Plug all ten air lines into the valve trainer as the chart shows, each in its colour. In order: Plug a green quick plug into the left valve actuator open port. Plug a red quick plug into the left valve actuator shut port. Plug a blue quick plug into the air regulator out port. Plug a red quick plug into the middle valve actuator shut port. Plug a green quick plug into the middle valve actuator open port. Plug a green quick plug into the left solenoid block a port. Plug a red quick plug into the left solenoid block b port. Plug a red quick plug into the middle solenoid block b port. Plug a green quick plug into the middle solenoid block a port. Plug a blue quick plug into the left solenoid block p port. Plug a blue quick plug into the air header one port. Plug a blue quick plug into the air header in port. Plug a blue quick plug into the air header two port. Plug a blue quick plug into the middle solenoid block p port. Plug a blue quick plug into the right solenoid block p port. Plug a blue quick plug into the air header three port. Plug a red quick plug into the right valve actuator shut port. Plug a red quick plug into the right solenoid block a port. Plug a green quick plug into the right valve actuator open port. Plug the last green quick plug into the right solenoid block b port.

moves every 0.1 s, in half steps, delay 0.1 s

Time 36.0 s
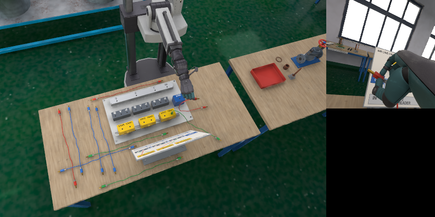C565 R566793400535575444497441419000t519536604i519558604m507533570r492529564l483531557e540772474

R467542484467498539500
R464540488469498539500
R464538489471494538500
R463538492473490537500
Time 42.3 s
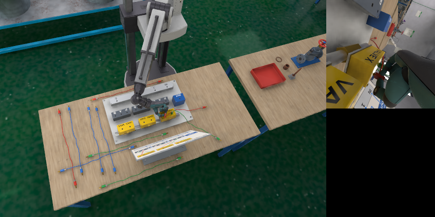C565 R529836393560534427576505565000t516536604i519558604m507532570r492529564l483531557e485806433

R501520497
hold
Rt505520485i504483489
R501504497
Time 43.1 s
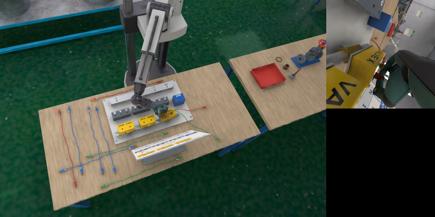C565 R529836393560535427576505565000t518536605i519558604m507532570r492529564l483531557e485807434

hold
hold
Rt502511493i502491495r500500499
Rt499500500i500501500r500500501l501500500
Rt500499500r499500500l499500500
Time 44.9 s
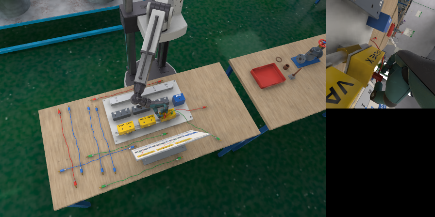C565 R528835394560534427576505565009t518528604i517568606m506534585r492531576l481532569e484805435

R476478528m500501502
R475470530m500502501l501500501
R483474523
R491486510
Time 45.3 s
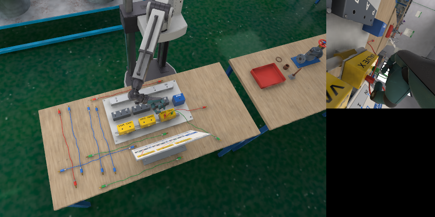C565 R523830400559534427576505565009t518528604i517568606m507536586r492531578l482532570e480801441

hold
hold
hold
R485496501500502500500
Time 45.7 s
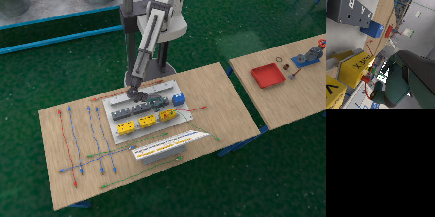C565 R523829401560534427576505565010t518528604i517568606m507537586r492531578l482532570e480800441

R470490500497506499500
R460478489494510494500
R457468475486514486500
R466454463481518477500
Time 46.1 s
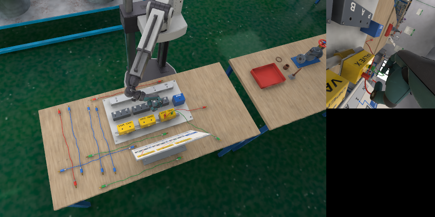C565 R516825400557530423579505561010t518528604i517568606m507537586r492531578l482532570e474799443

R476440458477518472500
R481436460475518471500
R483444466476516475500
R491466480486512484500
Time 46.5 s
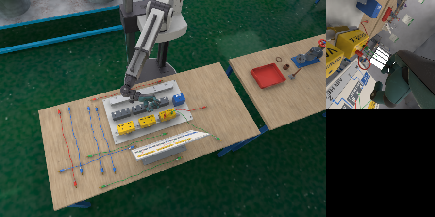C565 R510813392550507414587498550010t518528604i517568606m507537586r492531578l482532570e470800443

hold
hold
hold
R501500497
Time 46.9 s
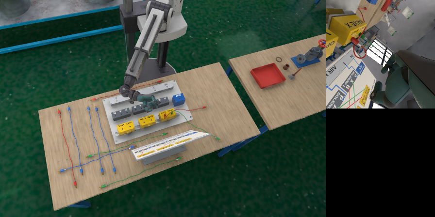C565 R509809390547501412588496547010t518528604i517568606m507537586r492531578l482532570e470800443

B501500500
B506496500
B516487500
B528478500
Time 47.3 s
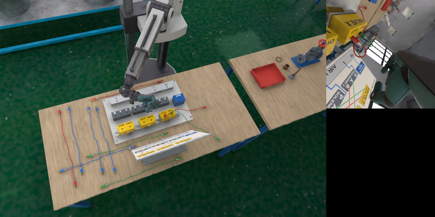C565 R509809387547501412588496547010t518528604i517568606m507537586r492531578l482532570e469800439

B538470500
B544465500
B547462500
B547463499
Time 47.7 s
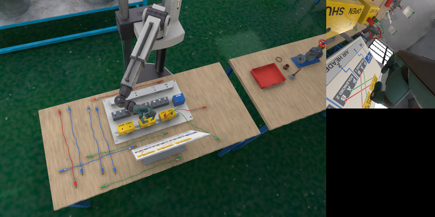C565 R501810365547501412588496547010t518528604i517568606m507537586r492531578l482532570e462800418

B544465499
B538470500
B528478500
B517487500
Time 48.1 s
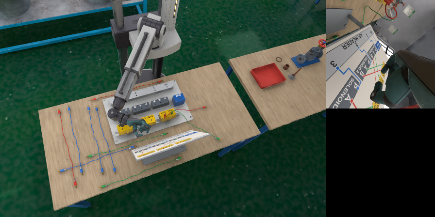C565 R494810345547501412588496547010t518528604i517568606m507537586r492531578l482532570e456800399

hold
hold
hold
hold
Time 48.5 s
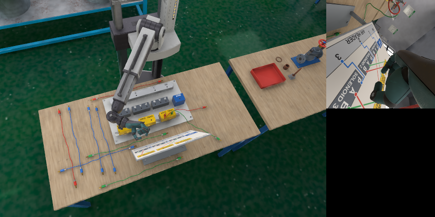C565 R494809344547501412588496547010t518528604i517568606m507537586r492531578l482532570e455800397

hold
hold
hold
R490472484490508489500
R479444471480516475500
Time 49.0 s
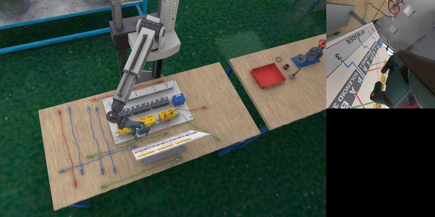C565 R494809344546500411589496546010t518528604i517568606m507537586r492531578l482532570e455800397

R466428465476522468500
R460424466473526465500
R452424466472528463500
R447428470474528463500
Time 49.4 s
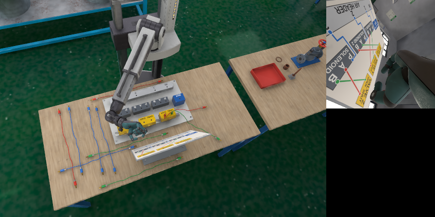C565 R486793337529475408592482534010t518528604i517568606m507537586r492531578l482532570e454800396

R440432475476530464500
R433438479478532463500
R428444483480532463500
R424450485479532461500
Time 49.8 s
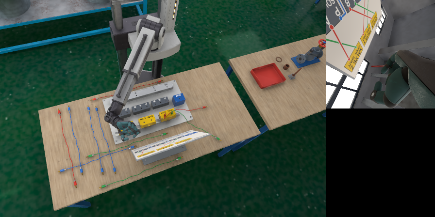C565 R472778332501457410591463519010t518528604i517568606m507537586r492531578l482532570e454801395

R419458487481534460500
R418466489486534460500
R415476494488534460500
R412484498490532459500
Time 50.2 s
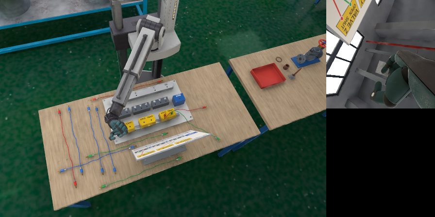C565 R454770330469451418580440505010t518528604i517568606m507537586r492531578l482532570e454802394

R413494500491532458500
R413504500495532457500
R415516501496530455500
R417524505498530454500
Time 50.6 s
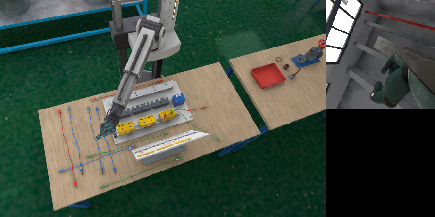C565 R434769331439461431559420493010t518528604i517568606m507537586r492531578l482532570e455803392

R421534505501530455500
R425544504503528454500
R431554504505524454500
R437562503506522451500
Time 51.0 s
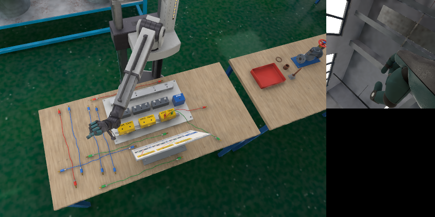C565 R417778332418484444528405485010t518528604i517568606m507537586r492531578l482532570e456804390

R446570504506520451500
R454576502508518450500
R464584500510516450500
R474588499510514450500
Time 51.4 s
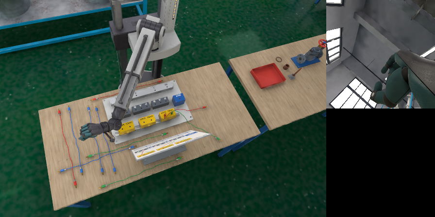C565 R405794334412516455493402480010t518528604i517568606m507537586r492531578l482532570e458806387

R486592497509512448500
R494594494509508448500
R505594490509506448500
R514594486509504448500
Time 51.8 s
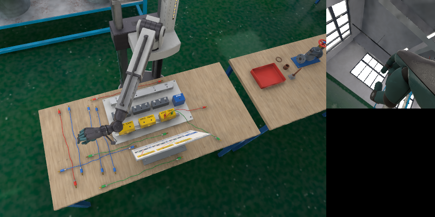C565 R402814333421549463457413477010t518528604i517568606m507537586r492531578l482532570e460807384

R528594484509500448500
R536592481507498449500
R545586477504496447500
R554582474503494448500
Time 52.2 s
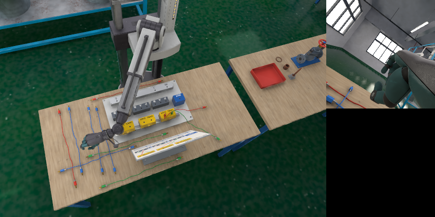C565 R409835330444575465429435473010t518528604i517568606m507537586r492531578l482532570e463809380

R565578473501492449500
R569574469501492449500
R577566466499490449500
R580560463497490450500
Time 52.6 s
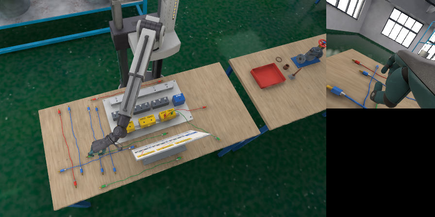C565 R424852324476590463412464469010t518528604i517568606m507537586r492531578l482532570e466811376

R577550466495492455500
R568540469495492462500
R553532477495494470500
R537528485499496479500
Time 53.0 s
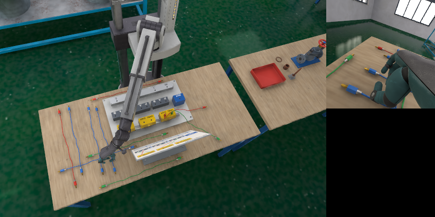C565 R440862316506591458407490465010t518528604i517568606m507537586r492531578l482532570e468813373

R519518493500496489500
hold
hold
hold
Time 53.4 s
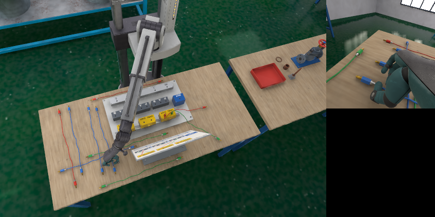C565 R444865315513590458407496463010t518528604i517568606m507537586r492531578l482532570e468815372

R509506484500496500500
R517512470500492500500
R517518470
R512522479500496500500
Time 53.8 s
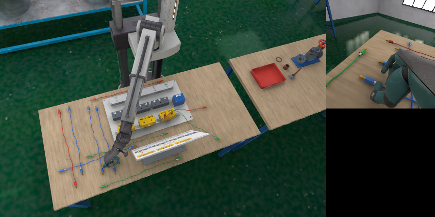C565 R446867311514590459408497460010t518528604i517568606m507537586r492531578l482532570e469817368

R506522487
R504520492500498500500
R503518497
R501514497
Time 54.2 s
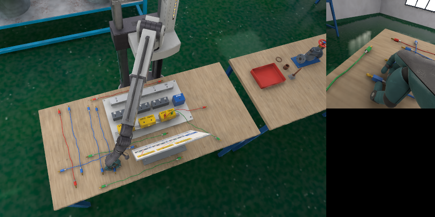C565 R447871309515590459409497459010t518528604i517568606m507537586r492531578l482532570e469821367

R500508500
hold
hold
Rt499499500
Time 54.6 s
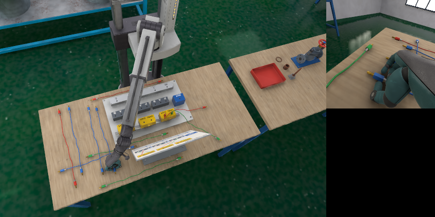C565 R447872309515590459409497459010t518528604i518568605m507537586r492531578l482532570e469821367

Rt499501500i500498499
Rt500505500i501495499
hold
Ri501495499
Ri500496499
Rt499501500i500496499
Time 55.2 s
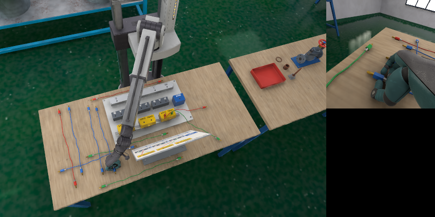C565 R447873309515590459409497459002t518532604i519562604m507537586r492531578l482532570e469821367

Ri500498500
Rt500501499i501498499m500499500r500500499l500500499
Rt500504497i501495497m500498496r500499496l501500497
Rt501507497i502492496l502499496
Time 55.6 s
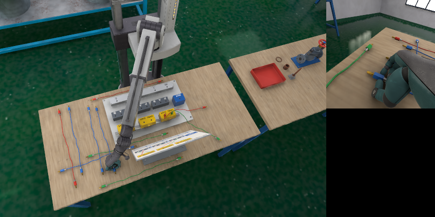C565 R447873309515590459409497459000t518533603i519560604m507536586r492531577l482532570e469821367

Rt500505498i501494497m500498496r500499496l502500496
R501494497t500503499i501495498m500498496r500499496l502500496
R501486497i500496499m500498496r500499496l501499496
R500480500m500499496r500499496l501499496
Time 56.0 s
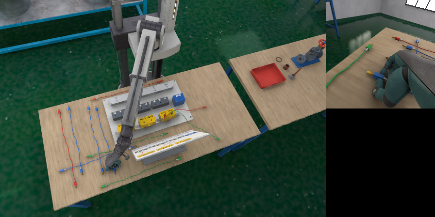C565 R447872309515590459409497459000t518535604i519559603m507534581r492530573l483531564e469820366

R499474503m500499496r500499496l501499496
R499466504m500499496r500499496
R499464504
R499474503m500500497r500500497l500501499
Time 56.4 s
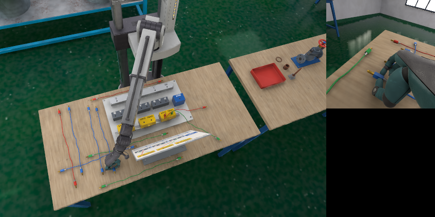C565 R447866309515590459409497459000t519535604i519559604m507532576r492529569l484530560e469815368

hold
hold
Rm500500499r499500498
R500498500
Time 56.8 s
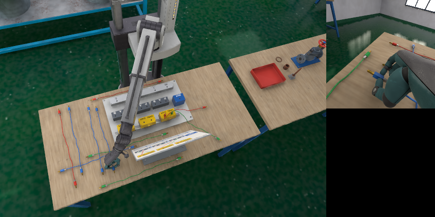C565 R446864310515590459409497459000t519535604i519559604m507532573r492529567l483531559e469813368

R497484503498502501500
R491466510496502501500
R485444516494504500500
R480430520494508500500
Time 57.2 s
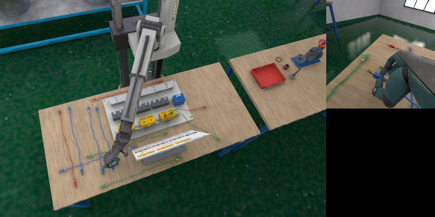C565 R445857312514589456408495461000t519535604i519559604m507532573r492529566l483531558e468808370

R477420525494510500500
R475412526492510501500i500496497r500501498
R475410526492510501500t499503498i501495497m500500498r500500497l501500500
R475408526492510501500t499504497i501494496
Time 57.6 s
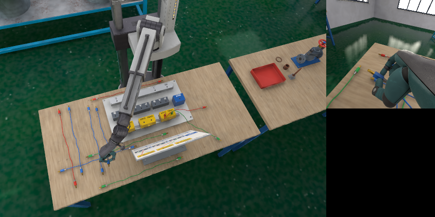C565 R439839317511586451406493468000t519535604i519559604m507532573r492529566l483531558e466794377

R477408525491510499500i501494497m500500498r500500497l501500499
R477408525491510499500t500506496i501493497
R479406525489510500500t500507495i501493496m500500499
R483406523490510502500
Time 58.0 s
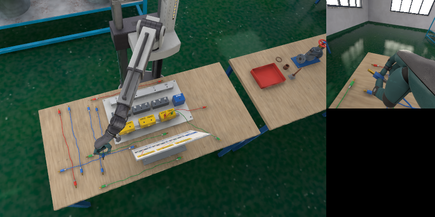C565 R434819322507583444404492475000t519536604i519558603m507532571r492529564l483531557e464779384

R485406523490512502500t500509494i502491495
R485406523489512500500i502491496
R485408523489510500500
R487406524489508500500
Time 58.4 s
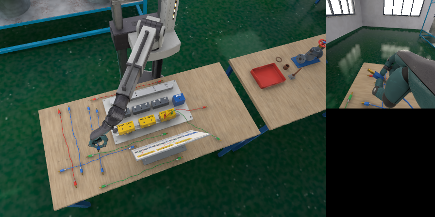C565 R431799327503578438402490483000t519536605i520557604m507532570r492529564l483531557e464765389

R491406522489510500500
R493404522487510500500
R495406521487510500500
R495406523487508498500
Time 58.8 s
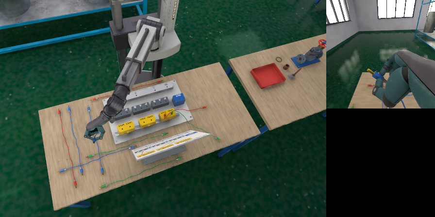C565 R429779332498573431401489491000t518536605i520557604m507532570r492529564l483531557e464750395

R498406524487508498500
R500406523487510498500
R504406522487510498500
R506406521487508498500t500510493
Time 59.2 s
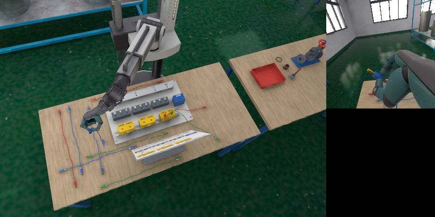C565 R428758337495566425400490499000t518536605i520557604m507532570r492529564l483531557e466736400

R508406523487508498500
R510406522489508498500
R511416519489506498500
R512430515489504500500
